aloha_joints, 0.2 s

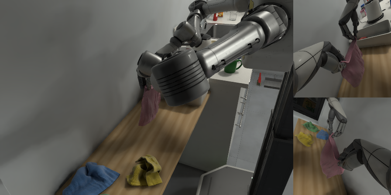R joints 65 46 -89 133 17 -57 72, 493 30 298, 12 13 -98, 65 74 18, 1, tips 18 44 134, 24 60 136, 7 63 138, -11 53 131. L joints 52 81 -80 135 38 -25 37, 507 193 299, 10 -15 -98, -57 80 -18, 0, tips 18 -47 133, 23 -64 136, 6 -63 136, -11 -56 131. Torso joints 927. Camera 139 1014 818, 35 -77 -54, -92 -38 -6
[0.901, 1.406, -1.396, 2.363, 0.659, -0.435, 0.646, 0.00, 0.018, -0.047, 0.133, 0.023, -0.064, 0.136, 0.006, -0.063, 0.136, -0.011, -0.056, 0.131, 1.127, 0.795, -1.555, 2.317, 0.294, -1.004, 1.256, 0.01, 0.018, 0.044, 0.134, 0.024, 0.060, 0.136, 0.007, 0.063, 0.138, -0.011, 0.053, 0.131, 0.927]

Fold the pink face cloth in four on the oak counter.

[0.898, 1.399, -1.392, 2.364, 0.650, -0.447, 0.653, 0.00, 0.021, -0.074, 0.118, 0.021, -0.042, 0.127, 0.006, -0.051, 0.131, -0.011, -0.056, 0.131, 1.130, 0.793, -1.555, 2.316, 0.298, -1.007, 1.255, 0.00, 0.022, 0.076, 0.118, 0.021, 0.040, 0.127, 0.006, 0.048, 0.130, -0.011, 0.053, 0.131, 0.927]
